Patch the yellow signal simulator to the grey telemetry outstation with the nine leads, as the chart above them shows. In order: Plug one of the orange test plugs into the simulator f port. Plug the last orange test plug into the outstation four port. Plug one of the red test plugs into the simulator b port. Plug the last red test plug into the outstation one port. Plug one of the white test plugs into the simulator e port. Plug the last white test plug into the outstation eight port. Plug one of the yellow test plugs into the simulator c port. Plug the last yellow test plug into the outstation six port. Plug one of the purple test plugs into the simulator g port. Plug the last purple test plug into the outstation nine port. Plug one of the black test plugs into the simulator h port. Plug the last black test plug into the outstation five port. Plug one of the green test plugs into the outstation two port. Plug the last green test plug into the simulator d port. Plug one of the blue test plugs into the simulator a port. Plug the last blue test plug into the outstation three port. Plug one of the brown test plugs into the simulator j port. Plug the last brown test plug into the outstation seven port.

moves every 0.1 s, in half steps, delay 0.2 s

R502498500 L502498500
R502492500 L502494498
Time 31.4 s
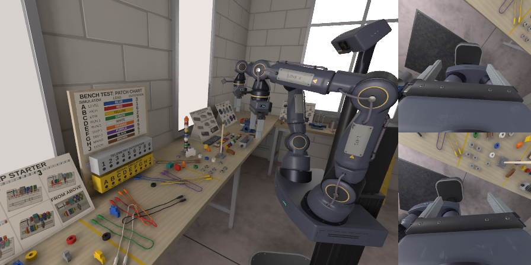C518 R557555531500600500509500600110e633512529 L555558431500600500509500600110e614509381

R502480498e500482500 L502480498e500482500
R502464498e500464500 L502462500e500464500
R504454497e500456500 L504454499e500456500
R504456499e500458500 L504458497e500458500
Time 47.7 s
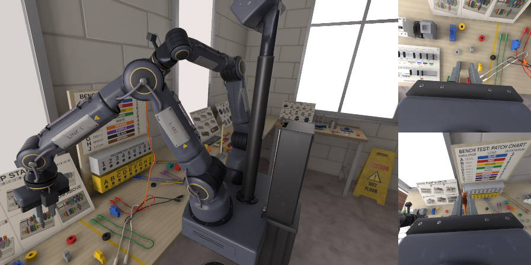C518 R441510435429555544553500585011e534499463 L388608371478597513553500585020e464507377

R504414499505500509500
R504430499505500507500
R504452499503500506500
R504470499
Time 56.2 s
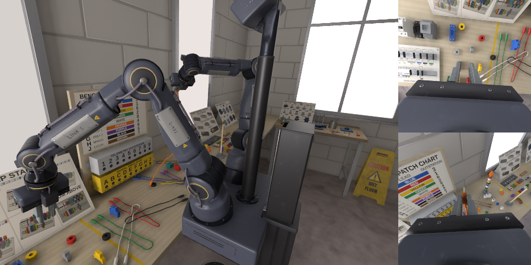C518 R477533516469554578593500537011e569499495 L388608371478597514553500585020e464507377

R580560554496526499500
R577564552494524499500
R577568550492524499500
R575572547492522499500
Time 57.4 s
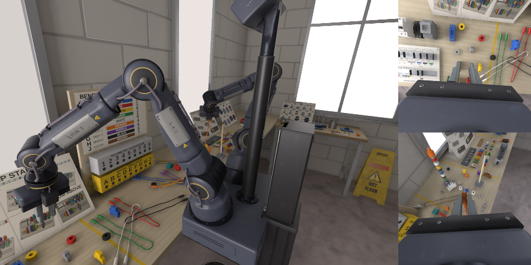C518 R522583547508568573599501489011e584503495 L388608371478597513553500585020e463507377

R540590525492508501500
R537584521492508501500
R530568516494506501500
R522548511496504501500
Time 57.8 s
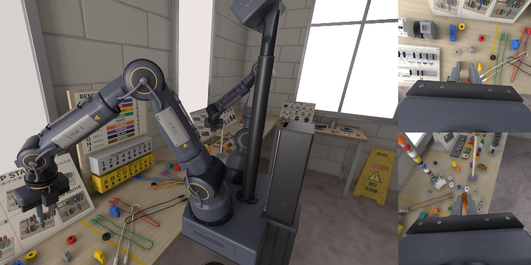C518 R530603552512572568598500482011e570500497 L388608371478597513553500585020e464507377

R517532508496504503500
R509516505
R504504501
hold
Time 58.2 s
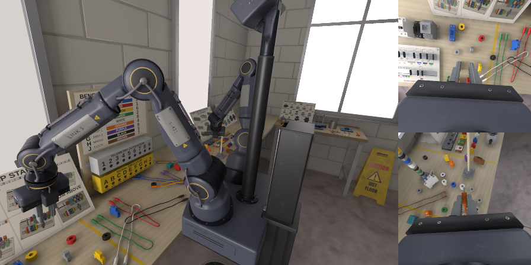C518 R534611554513574566598501479011e562500499 L388608371478597513553500585020e464507377

hold
hold
hold
hold
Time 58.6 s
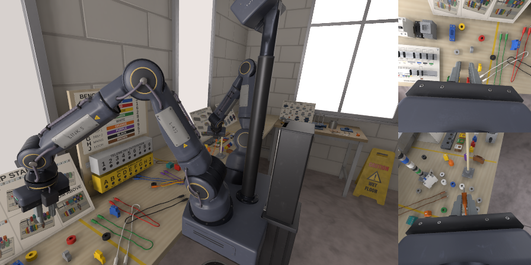C518 R534611554513574566598501479011e562500499 L388608371478597513553500585020e464507377

hold
hold
R500498498
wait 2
R502500500
hold
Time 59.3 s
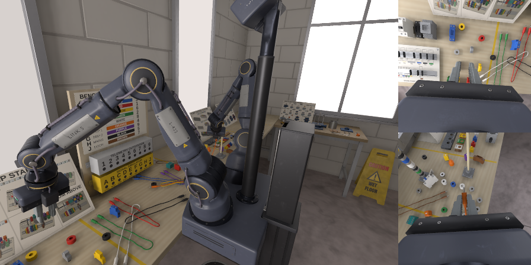C518 R533611554513574566598501479011e562500499 L388608371478597513553500585020e464507377

L504498503
L511502521500496500500
L522508544500490500500
L531512571500486502500
L539516586500484502500e523486535
L542518593500484502500e522488544
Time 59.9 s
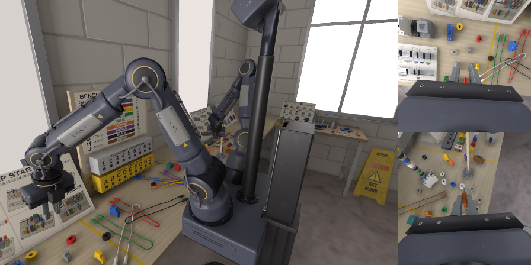C518 R533611554513574566598501479011e562500499 L392610380477597512547500588020e467505379

L542518593502484502500e520490548
L542518591502482502500
L544518593500482502500
L542516591500484502500
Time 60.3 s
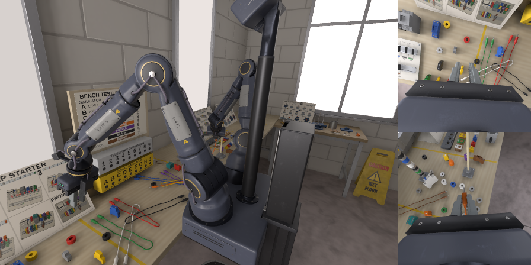C518 R533611554513574566598501479011e562500499 L400614398474596510537500593020e471503390

L542518593502482502500
L542518593502482502500
L542518591500482502500
L542518591500484502500
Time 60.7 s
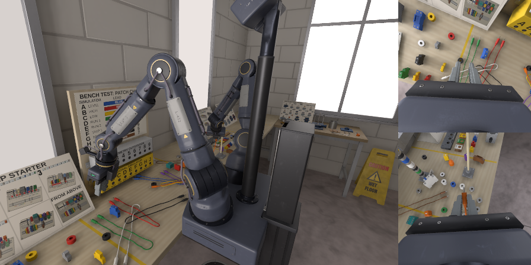C518 R533611554513574566598501479011e562500499 L409618419472596507524500597020e477503407

L544518593502484502500
L542518591502482502500
L542518593500482500500
L542518591500482500500
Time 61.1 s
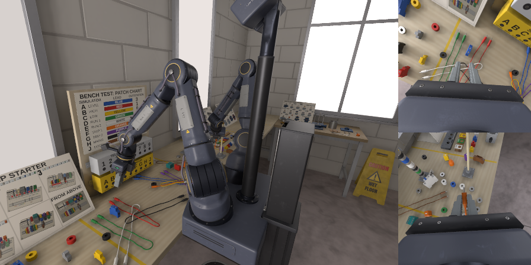C518 R534611554513574566598501479011e562500499 L418622440469595503511500599020e487508427

L542518591502482502500e564548576
L542518589502484502500
L542518591500484502500
L542518589500484502500
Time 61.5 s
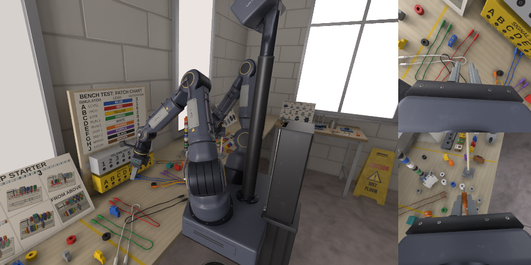C518 R534611554513574566598501479011e562500499 L428627463468595498495500600020e502519444

L542518589500484502500
L542520591500482502500
L540524588502482502500
L536542576502486502500
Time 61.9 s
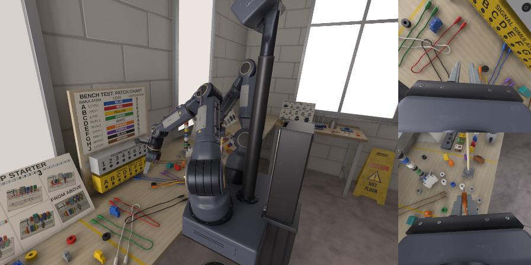C518 R534611554513574566598501479011e562500499 L438631484467594493482501598020e513532455

L528560559500490500500
L517568538500492500500
L508564517
L502550502
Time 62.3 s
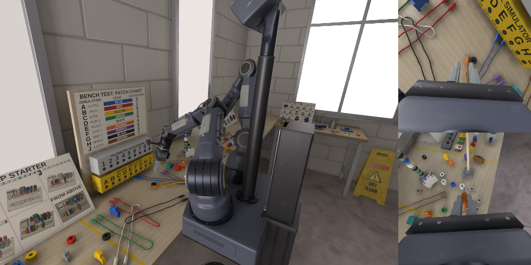C518 R534611554513574566598501479011e562500499 L444644498467594490473501596020e516547463

L500532498
L500516498
hold
hold
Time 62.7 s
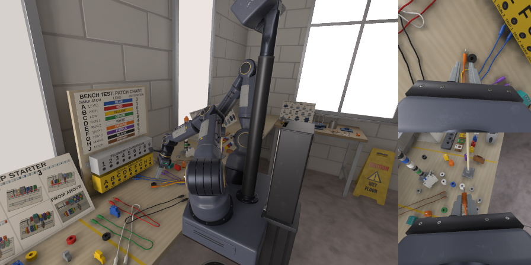C518 R534611554513574566598501479011e562500499 L444652498467594490473501596020e515552465

L501498496
hold
hold
hold
hold
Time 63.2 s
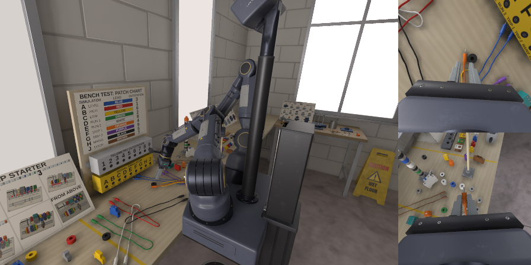C518 R534611554513574566598501479011e562500499 L444652498467594490473500596020e515552465

hold
L497498494e502504502
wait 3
L506516499503498492492
L512532502506498485500
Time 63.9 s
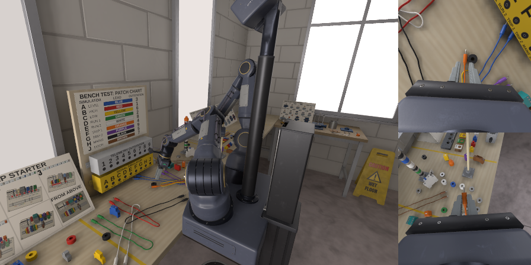C518 R534611554513574566598501479011e562500499 L444652498467594490473500596020e515552465

L512538502508498483500
L512536502506500483500
L508534501504500487500
L504530499503500492500
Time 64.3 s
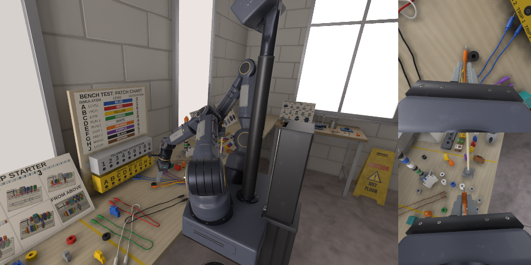C518 R534611554513574566598501479011e562500499 L446659498477597494471500596012e507553466

L502526498
L499522496502500498500
L498518498
L498514498
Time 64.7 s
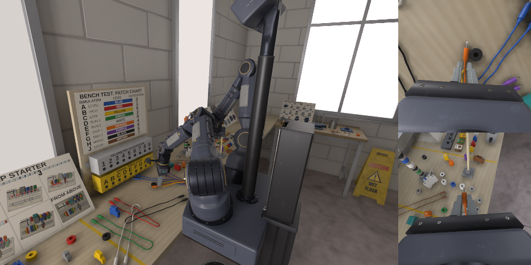C518 R534611554513574566598501479011e562500499 L447665499483598495472500596012e503556466

hold
hold
L500502498500500500488
hold
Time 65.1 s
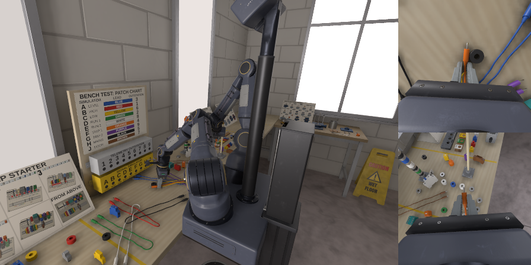C518 R534611554513574566598501479011e562500499 L446668499483598495472500596012e502557467

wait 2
L500502498
hold
L499502496
L502500484
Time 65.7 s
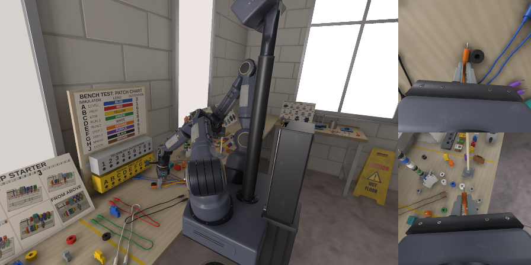C518 R534611554513574566598501479011e562500499 L446668499483598495472500596006e502557467

L504498469500498500500
L506498465
L504498469
L504498481
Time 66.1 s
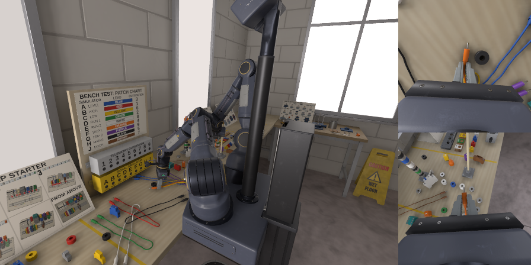C518 R534611554513574566598501479011e562500499 L447668494483599495471500596006e502554466

hold
hold
hold
L500498498500500500514
hold
